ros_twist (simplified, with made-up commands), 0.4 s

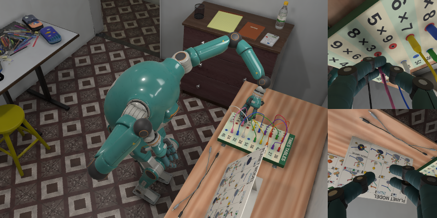R 366 -397 1079, 46 21 -86, -49 87 -4, 22, tips 0 -20 145, 12 19 146, -12 19 146. L 517 208 830, -11 -56 -82, 82 -51 24, 0, tips 0 7 144, 12 -2 146, -12 -12 147. Base. Camera 702 -1097 2193, -33 61 -72, 88 48 0

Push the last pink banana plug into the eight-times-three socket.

right_twist: {linear: {x: 0.000, y: 0.000, z: 0.000}, angular: {x: 0.00, y: 0.00, z: 0.00}}
right_gripper: {position: 0.023}
right_thumb: {thumb_x: 0.000, thumb_y: 0.000, thumb_z: 0.000}
right_index: {index_x: 0.000, index_y: 0.000, index_z: 0.000}
right_middle: {middle_x: 0.000, middle_y: 0.000, middle_z: 0.000}
left_twist: {linear: {x: 0.000, y: 0.000, z: -0.012}, angular: {x: 0.00, y: 0.00, z: 0.00}}
left_gripper: {position: 0.000}
left_thumb: {thumb_x: 0.000, thumb_y: 0.000, thumb_z: 0.000}
left_index: {index_x: 0.000, index_y: 0.000, index_z: 0.000}
left_middle: {middle_x: 0.000, middle_y: 0.000, middle_z: 0.000}
cmd_vel: {linear: {x: 0.000, y: 0.000}, angular: {z: 0.000}}
